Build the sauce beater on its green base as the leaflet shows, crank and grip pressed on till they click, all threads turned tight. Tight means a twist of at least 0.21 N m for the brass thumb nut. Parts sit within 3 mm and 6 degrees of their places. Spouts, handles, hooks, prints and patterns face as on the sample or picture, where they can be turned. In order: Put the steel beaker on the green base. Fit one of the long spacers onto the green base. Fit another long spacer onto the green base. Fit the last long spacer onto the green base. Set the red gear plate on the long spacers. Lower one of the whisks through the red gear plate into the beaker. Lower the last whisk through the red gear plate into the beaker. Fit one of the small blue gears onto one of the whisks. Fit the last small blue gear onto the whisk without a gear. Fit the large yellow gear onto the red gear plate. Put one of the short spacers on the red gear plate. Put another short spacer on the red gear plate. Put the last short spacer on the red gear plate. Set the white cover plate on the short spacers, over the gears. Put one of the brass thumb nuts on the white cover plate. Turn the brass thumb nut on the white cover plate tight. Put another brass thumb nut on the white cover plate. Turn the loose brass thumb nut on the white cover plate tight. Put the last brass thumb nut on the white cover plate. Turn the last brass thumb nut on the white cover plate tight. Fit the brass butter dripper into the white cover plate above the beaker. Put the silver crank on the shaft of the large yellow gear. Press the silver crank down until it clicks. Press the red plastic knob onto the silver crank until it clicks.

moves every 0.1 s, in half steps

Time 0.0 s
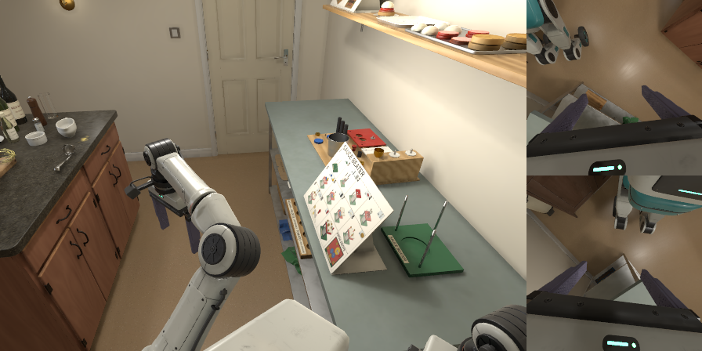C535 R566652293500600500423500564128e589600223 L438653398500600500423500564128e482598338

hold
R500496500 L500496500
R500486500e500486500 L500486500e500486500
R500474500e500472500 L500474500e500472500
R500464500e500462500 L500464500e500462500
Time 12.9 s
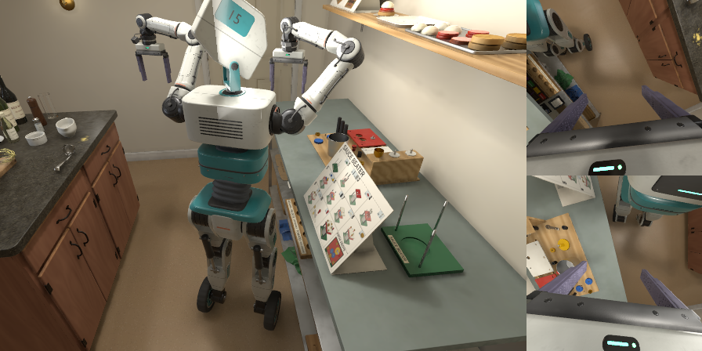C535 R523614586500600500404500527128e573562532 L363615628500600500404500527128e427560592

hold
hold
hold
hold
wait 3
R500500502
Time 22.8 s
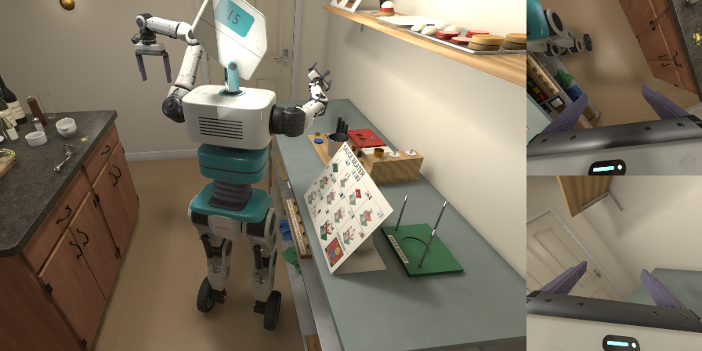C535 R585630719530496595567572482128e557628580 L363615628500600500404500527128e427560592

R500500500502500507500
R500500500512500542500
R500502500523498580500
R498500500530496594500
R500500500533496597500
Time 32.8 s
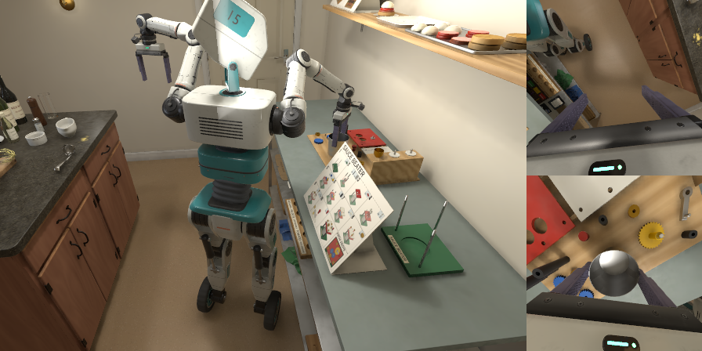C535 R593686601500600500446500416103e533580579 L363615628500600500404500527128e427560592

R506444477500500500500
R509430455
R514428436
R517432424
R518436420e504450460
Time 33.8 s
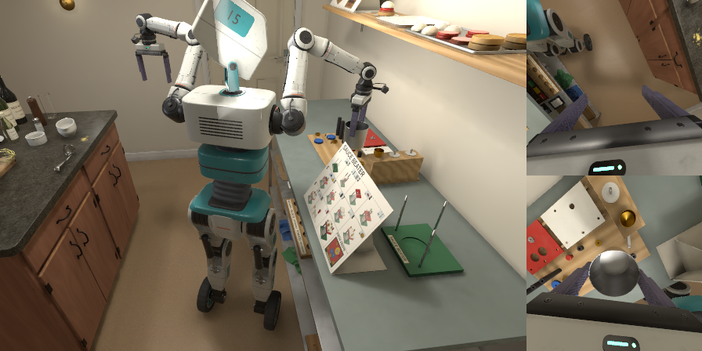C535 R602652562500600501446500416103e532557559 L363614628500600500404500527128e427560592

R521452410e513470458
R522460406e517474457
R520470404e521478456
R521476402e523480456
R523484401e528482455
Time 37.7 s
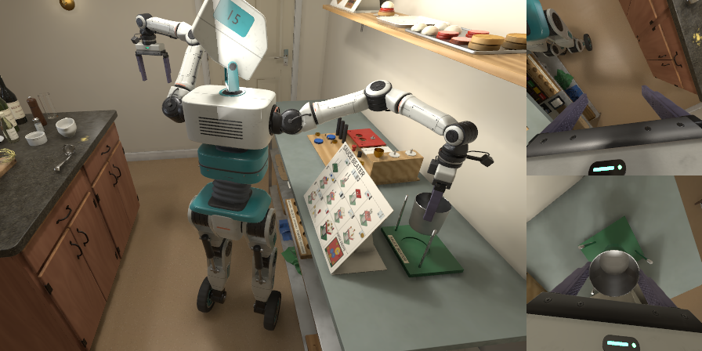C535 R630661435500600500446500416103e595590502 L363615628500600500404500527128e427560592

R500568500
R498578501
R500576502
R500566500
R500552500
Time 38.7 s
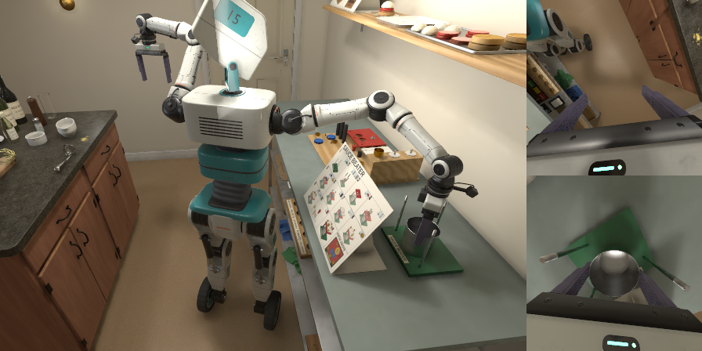C535 R630686435500600500446500416103e597597500 L363614628500600500404500527128e427560592

hold
R500500500500500500515
hold
hold
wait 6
R500484500
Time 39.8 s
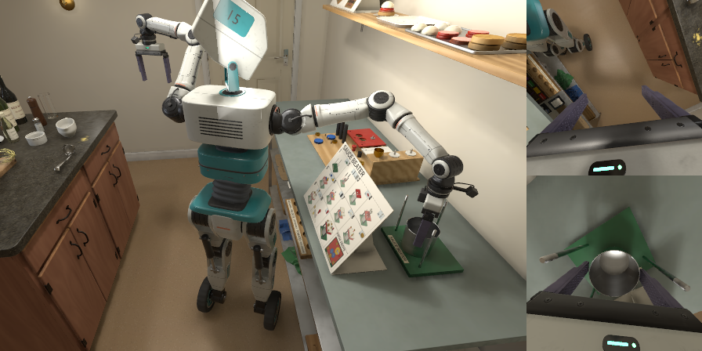C535 R630686435500600500446500416118e597597500 L363615628500600500404500527128e427560592

R500464502
R499442506500498500500
R498428518500496500500
R495430544499488498500
R493442570499480498500
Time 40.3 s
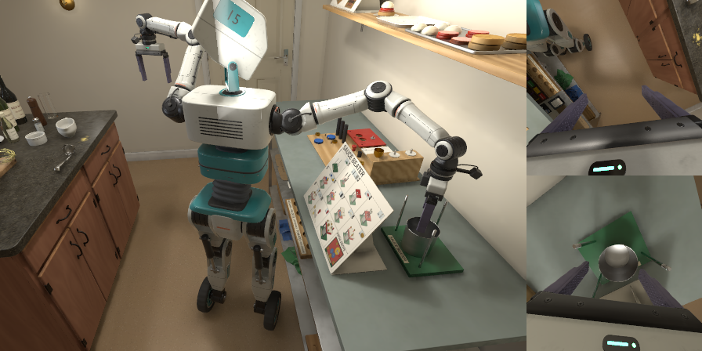C535 R629671440501600500450500414118e595589506 L363614628500600500404500527128e427560592

R492450587499476498500
R491454593499476498500
R492460595499474496500
R491466599499474496500
R491474601499474496500
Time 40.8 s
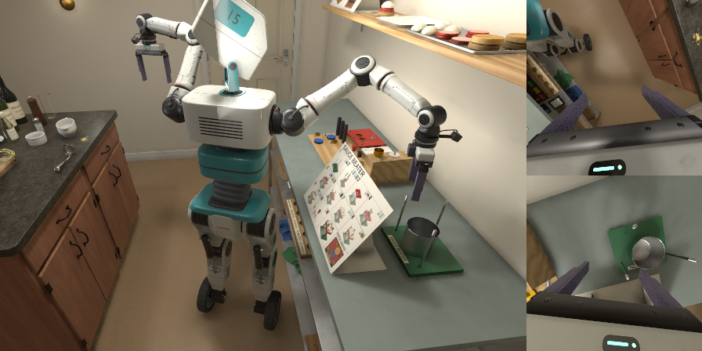C535 R627659466506600498472500404118e585574530 L363615628500600500404500527128e427560592

R490484603501472496500
R490496605501470496500
R492502605501472496500
R492504605501472496500
R492504605501472496500
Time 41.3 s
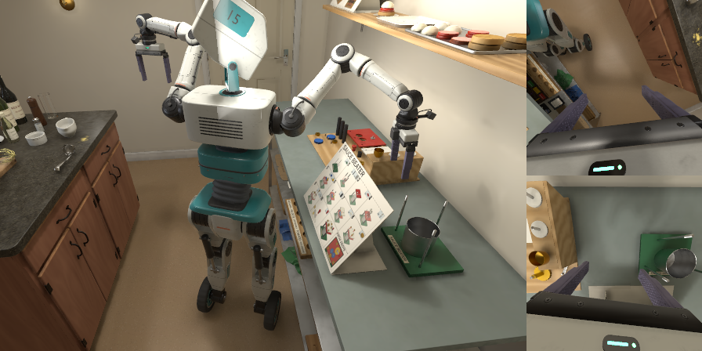C535 R624658495511599499499500400118e570569550 L363615628500600500404500527128e427560592

R490504605501472496500
R489506607501472494500
R492506605503472495500
R492504605503472497500
R490504605503472497500
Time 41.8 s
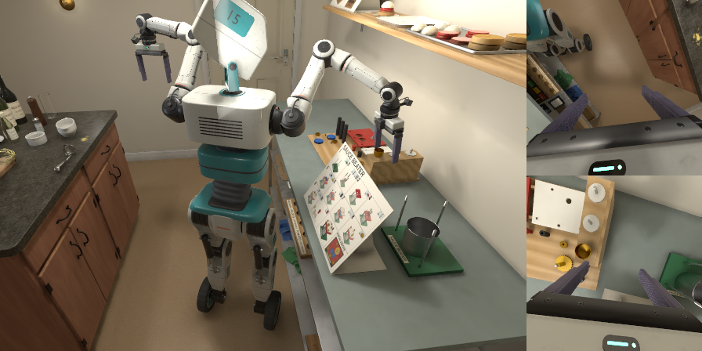C535 R622659525515599504526499404118e553569564 L363615628500600500404500527128e427560592

R489504607503470495500
R489504607503470495500
R489506607503472497500
R491506607503472497500
R491508607505472495500e464506513
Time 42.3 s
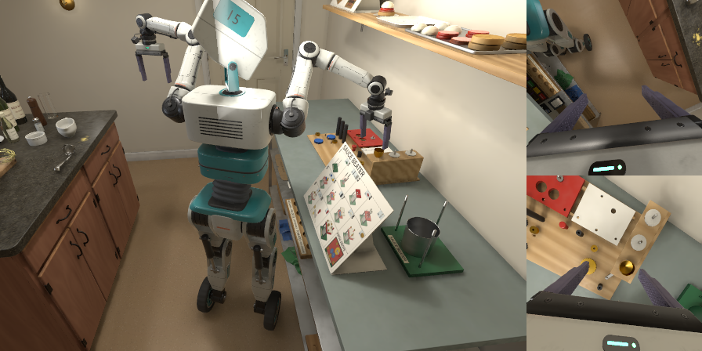C535 R619661554518598510552499415118e540572572 L363615628500600500404500527128e427560592

R489510607505472495500e470506511
R488510604505472497500
R490512605505472497500
R489516607505472495500
R489516607505472495500
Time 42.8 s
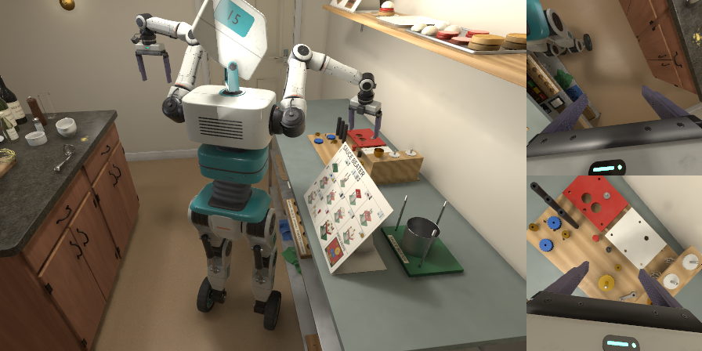C535 R616664584518597518573500432118e533576576 L363614628500600500404500527128e427560592

R490518605505472497500
R490518605505472497500
R488518604505472497500
R488516606507472498500
R488516604507472498500
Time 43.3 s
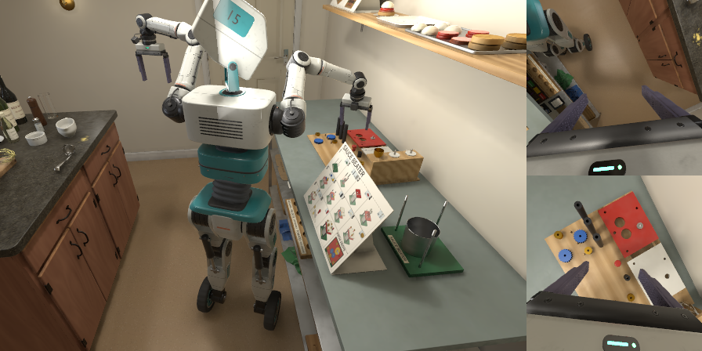C535 R613669614514595526589500454118e533583580 L363615628500600500404500527128e427560592

R489518602507472498500
R490516596507474498500e525526506
R492512572504480499500
R495506544504488499500
R499502520
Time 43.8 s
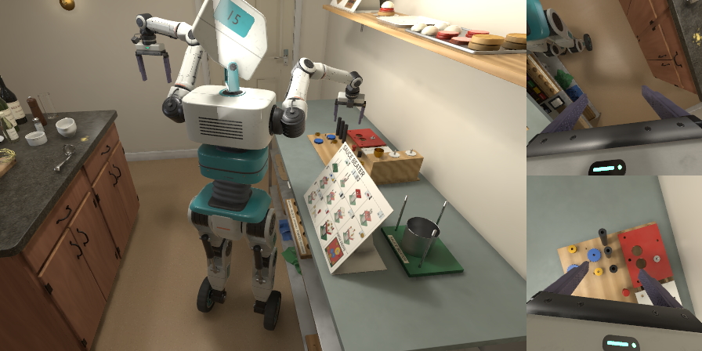C535 R610673636509594532596500473118e539590582 L363615628500600500404500527128e427560592

hold
R500500500
R500500500
R500502500500498500460
R502514500500498500460
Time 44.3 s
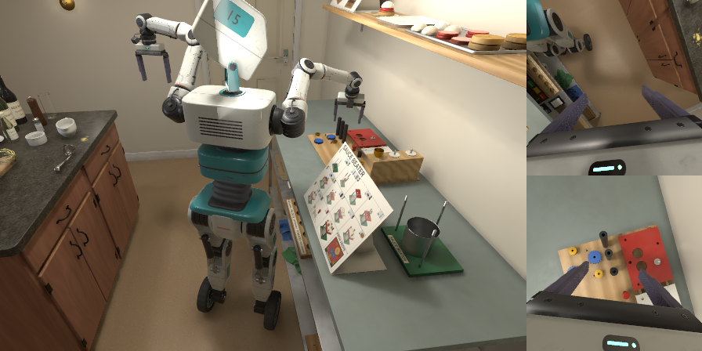C535 R610674637509594533597500474118e539590582 L363615628500600500404500527128e427560592

R502530499500500500460
R500544498500500500460
R500550500500500500460
R500546500500500500460
R500536500500500500460
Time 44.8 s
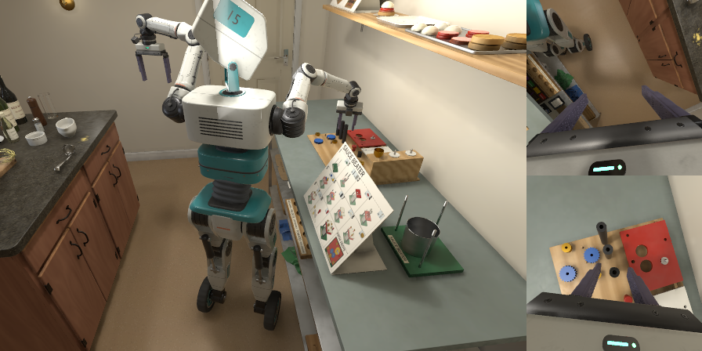C535 R610685637509594533597500474051e541596583 L363615628500600500404500527128e427560592

R500518500500500500475
hold
R500500500
hold
hold
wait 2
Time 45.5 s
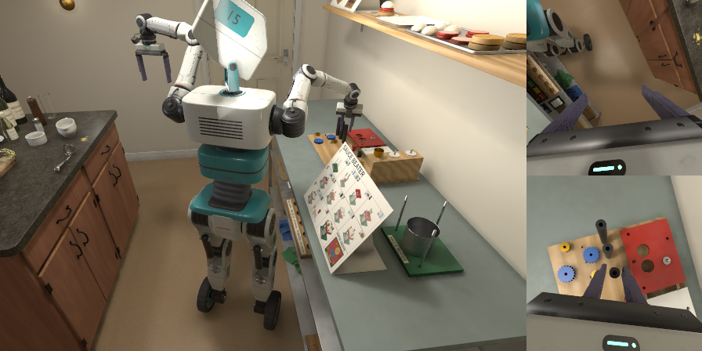C535 R610687637509594533597500474036e541597584 L363615628500600500404500527128e427560592

R500500500500502500464
hold
hold
hold
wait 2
R500482500
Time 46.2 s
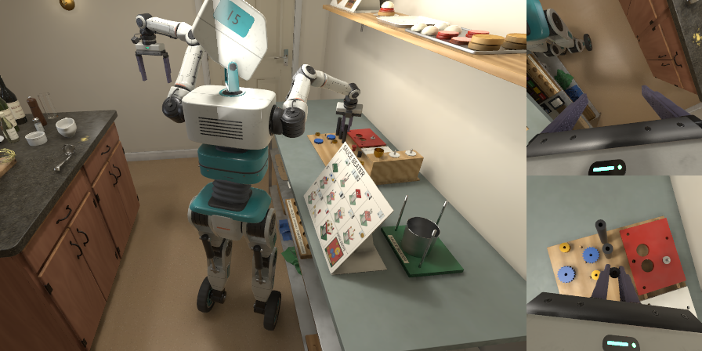C535 R610687636509594533596500474019e541597584 L363615628500600500404500527128e427560592

R500464498
R500450484500504500500
R503444466500510500500
R506446437500518500500
R506456413500526500500
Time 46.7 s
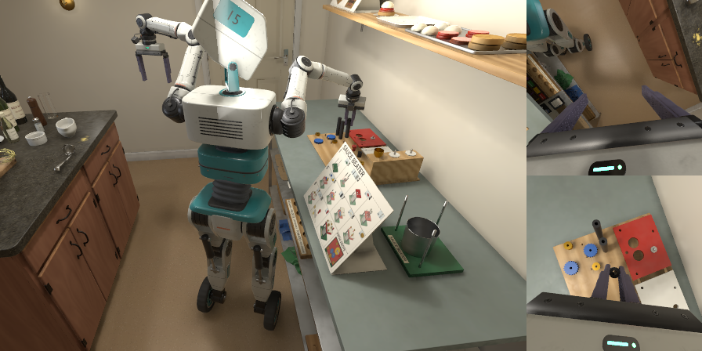C535 R611673626513594532593500464019e536588582 L363615628500600500404500527128e427560592

R507460401498530500500
R507462399498530501500e472456481
R509462399498530501500e478458480
R509462399498532500500e478464480
R509460399498532500500e480468481
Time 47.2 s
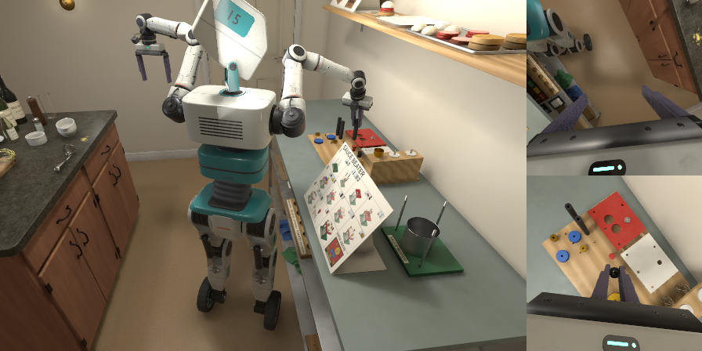C535 R613662598522594527578500438019e528575576 L363615628500600500404500527128e427560592

R507460401500530502500
R507460401500530502500
R507462399498530500500
R507462399498530500500
R507462399498530500500
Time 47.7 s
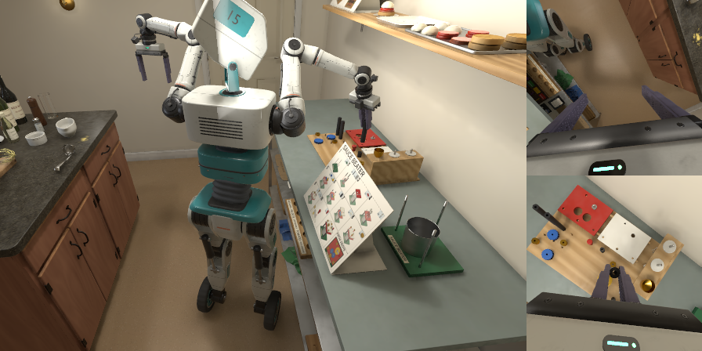C535 R615652573528594521560500420019e525568571 L363615628500600500404500527128e427560592

R509464399498532500500
R508468397500532502500
R506472394500532502500
R507478392498532500500e519480480
R509482393498532500500
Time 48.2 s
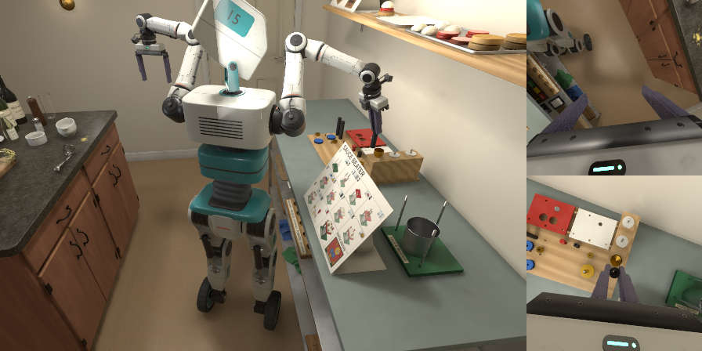C535 R617643541533594511530501405019e528562566 L363614628500600500404500527128e427560592

R507488392498532500500
R507492392498532500500
R507492392498534500500
R507494390500534500500
R505494390500532500500
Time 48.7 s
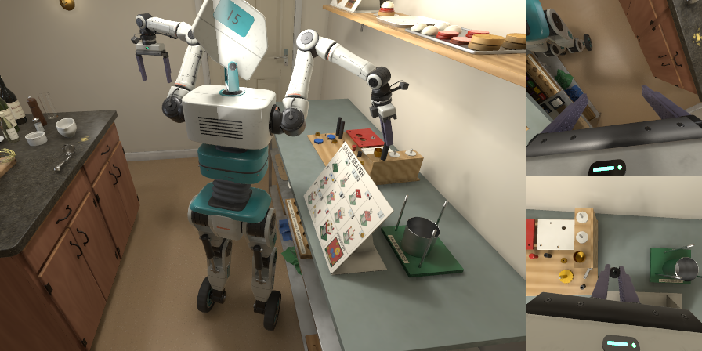C535 R618641510534594500498501400019e540559560 L363615628500600500404500527128e427560592

R505492392498532500500
R507492392498534500500
R505494392498534500500
R505494392498532500500e553496454
R505494390498532500500
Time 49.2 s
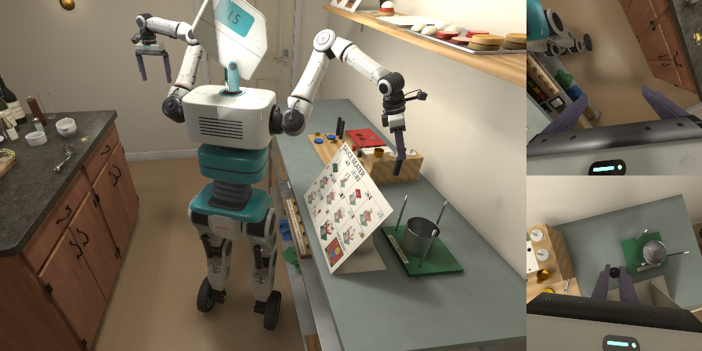C535 R620639480533594489467501405019e555557549 L363615628500600500404500527128e427560592

R505494390498532500500
R505494392498534500500
R504496394500534500500
R505498392500532500500
R503502391498532500500
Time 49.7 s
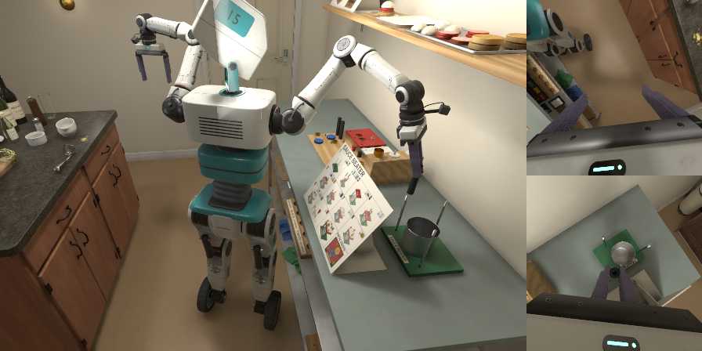C535 R621638449527594480439501420019e571560532 L363615628500600500404500527128e427560592

R503504391498532500500
R504504394498532500500
R504504396498532500500
R504504402498530500500e547550436
R504504427498522500500e544554456
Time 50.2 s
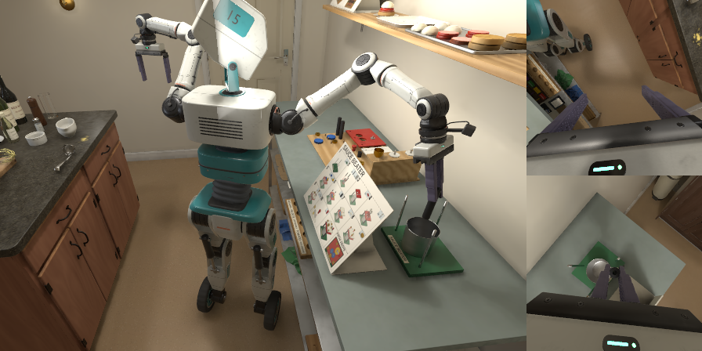C535 R622639421519594473419500441019e584570512 L363615628500600500404500527128e427560592

R503502455498514500500e531542475
R501498480499508498500e515522489
R498498491
hold
hold
hold
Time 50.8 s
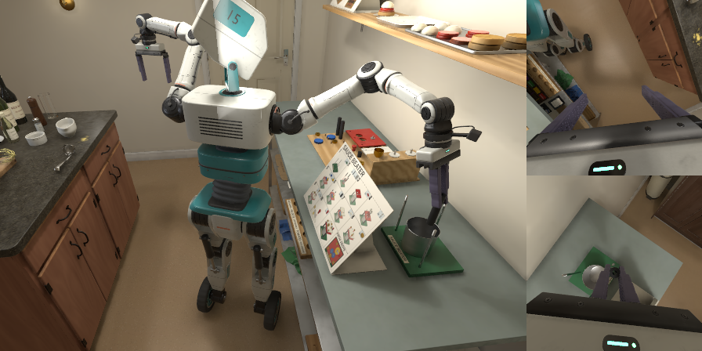C535 R622639417519594472416500446019e588575508 L363614628500600500404500527128e427560592

hold
R507504489e510518492
R513508481e517532482
R515514481e517532482
R512516486e514526487
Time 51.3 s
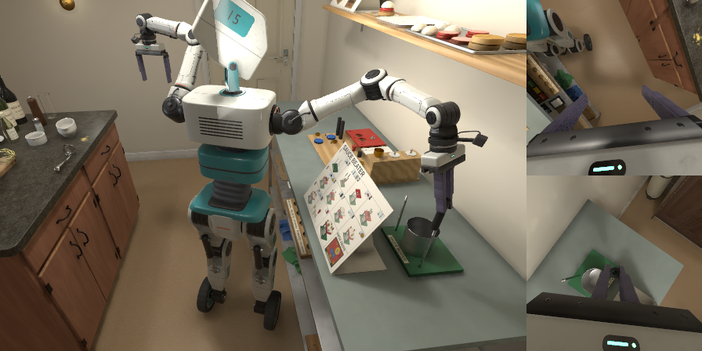C535 R624641413519594472416500445019e591581505 L363614628500600500404500527128e427560592

R504514493e510518494
R501512496e506514500
R500510498e504510501
hold
hold
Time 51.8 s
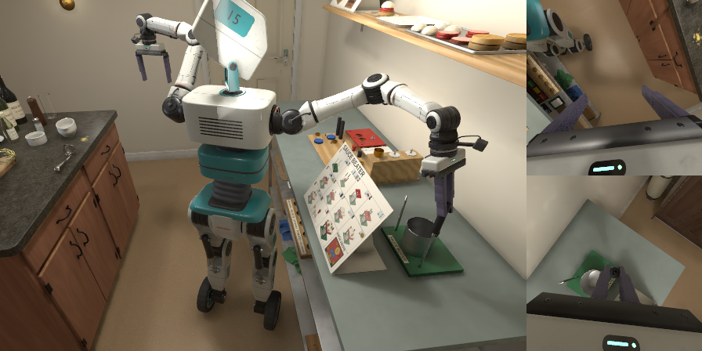C535 R625644413519594471416500445019e593584504 L363614628500600500404500527128e427560592

hold
R500510500
R500522500
R500526500
R500522502
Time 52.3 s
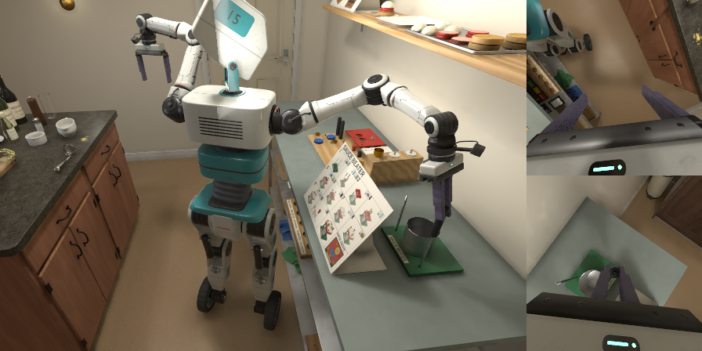C535 R625648413519594472416500445019e593585505 L363614628500600500404500527128e427560592

R500512502
R500502500
hold
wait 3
R500502500
hold
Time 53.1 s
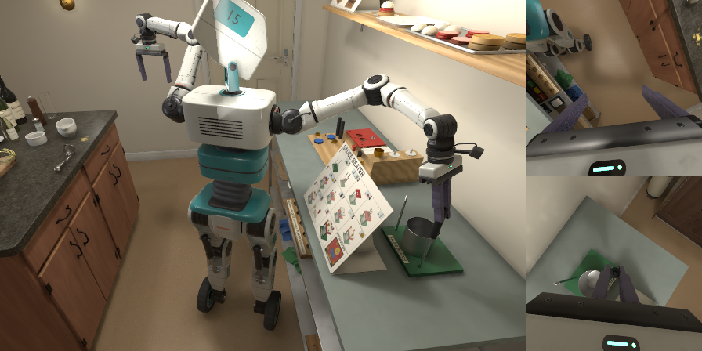C535 R625649413519594471416500445019e593585505 L363615628500600500404500527128e427560592

hold
hold
R500516500
R502538500
R502564500
R500582500
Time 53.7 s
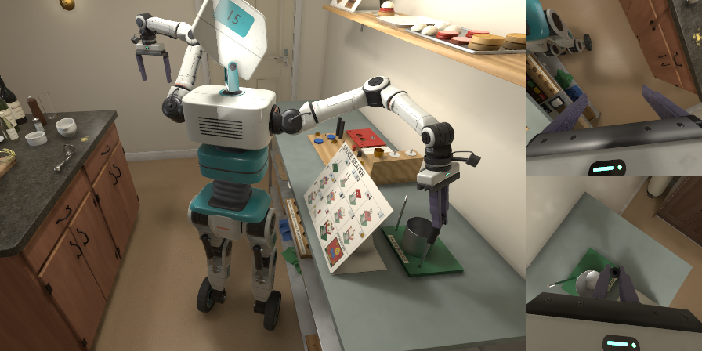C535 R625657413519594471416500445019e594587505 L363615628500600500404500527128e427560592

R500592500
R500592500
R502582500
R502568500
R500548500
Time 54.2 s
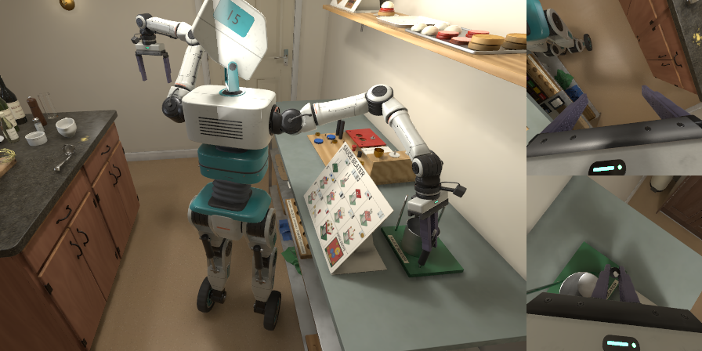C535 R625680412519594471416500446019e596593501 L363615628500600500404500527128e427560592

R500530500
hold
R501502502
hold
hold
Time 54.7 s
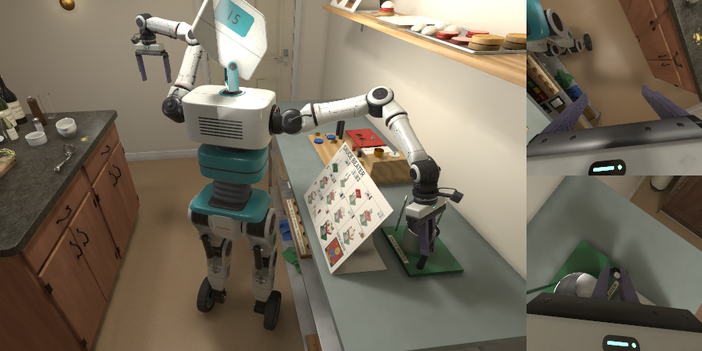C535 R625684413519594471416500445019e596594501 L363615628500600500404500527128e427560592

R500502500500500500513
hold
hold
hold
hold
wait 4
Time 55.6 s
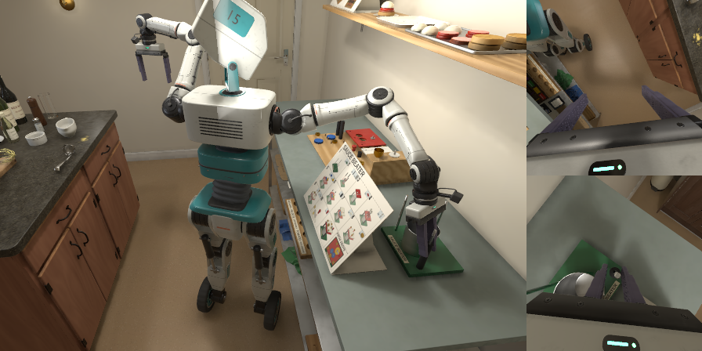C535 R625684413519594471416500445032e596594501 L363614628500600500404500527128e427560592

R500484500500500500504
R500462500
R500434502
R499412506500498500500
R500408525502494500500
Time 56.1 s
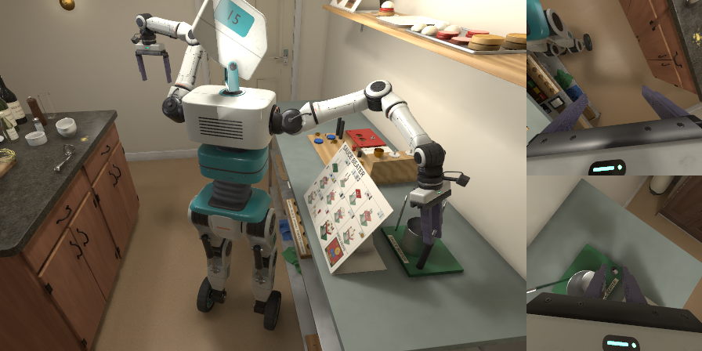C535 R625671413519594471417500445036e595590504 L363614628500600500404500527128e427560592

R498420547502490500500
R496446571501484502500
R495472594501478502500
R494486604502476500500
R494492606501476502500
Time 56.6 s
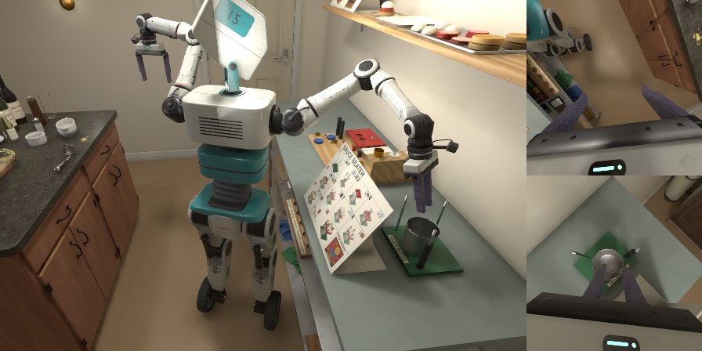C535 R624657434523594475427500432036e589577521 L363615628500600500404500527128e427560592

R493494608501476502500
R493496608501476502500
R493498608503476503500
R493500608503474503500
R493504608503474503500
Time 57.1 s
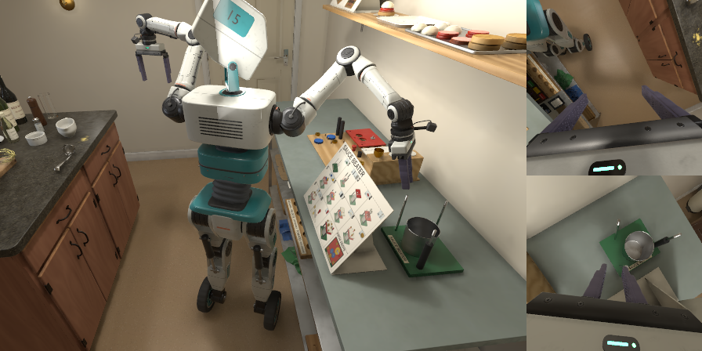C535 R622657467527595483447499415036e576571543 L363614628500600500404500527128e427560592

R493506608503476503500
R493506608501476502500
R493506608501476502500
R493508608503476503500
R494508606504476501500
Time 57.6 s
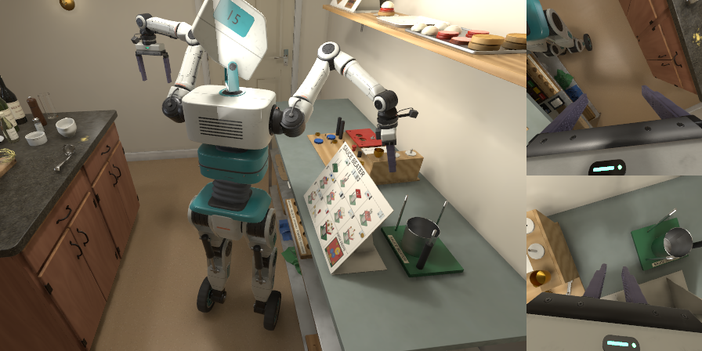C535 R620659497528596490468499405036e561570560 L363615628500600500404500527128e427560592

R494506606502474500500
R491506607501474502500
R493508608501476502500
R493508608501476502500e443510531
R491508607501476502500e444508525
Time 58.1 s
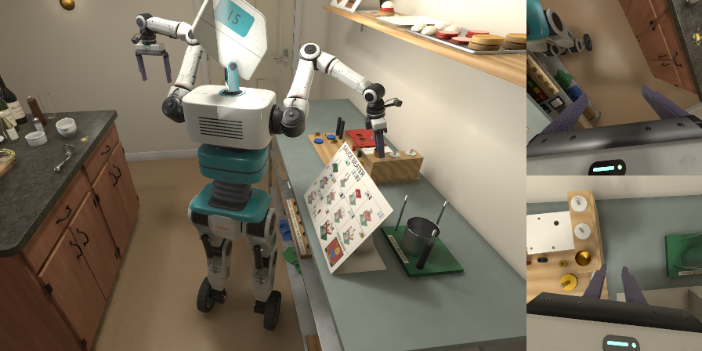C535 R618661527528596497492499400036e543573572 L363614628500600500404500527128e427560592

R491506607501476502500
R493508608501474502500
R493508608501474502500
R491508607501476502500
R491508607501476502500
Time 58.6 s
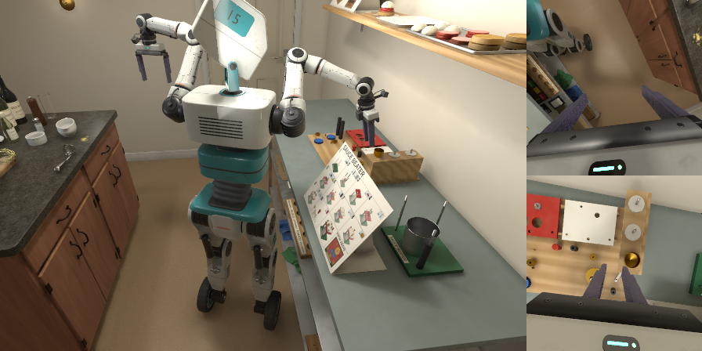C535 R616663557526597503515499401036e530579578 L363615628500600500404500527128e427560592

R492510605501476502500
R492512605501476502500
R492514605501474502500e486514507
R493512608502474500500e490514506
R494510606500476500500e494518509
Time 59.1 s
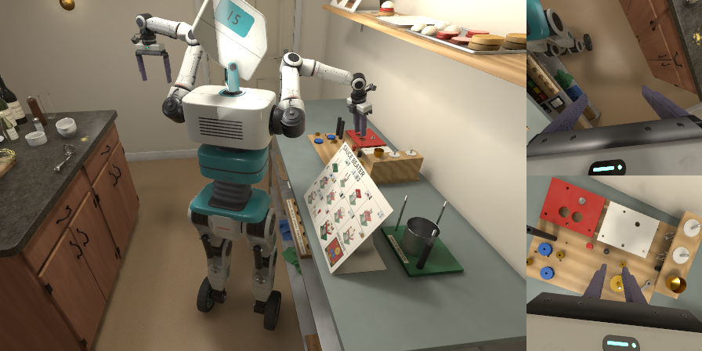C535 R613666587523597509538500408036e525584581 L363615628500600500404500527128e427560592

R492512605500476502500
R491514607501476502500
R492514605502476500500
R492512605500474500500
R490512605500474502500
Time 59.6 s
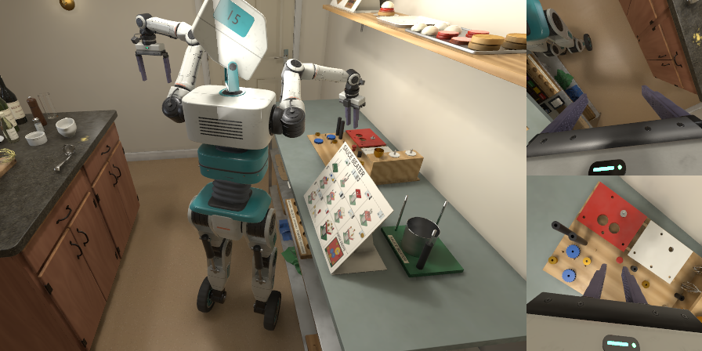C535 R611670617518598512559499420036e527591584 L363615628500600500404500527128e427560592

R492512605501476502500
R494512606502476500500
R492512603500476500500
R494510596500478500500
R496508571502484500500
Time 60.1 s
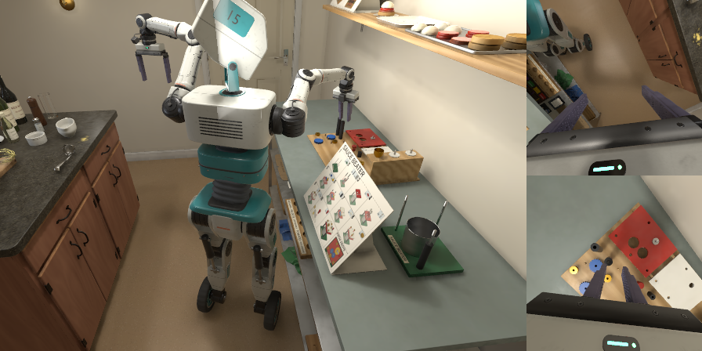C535 R608673644514598515575499434036e541602585 L363615628500600500404500527128e427560592

R499504545502490500500
R500500523502494500500
hold
R501500502
hold
hold
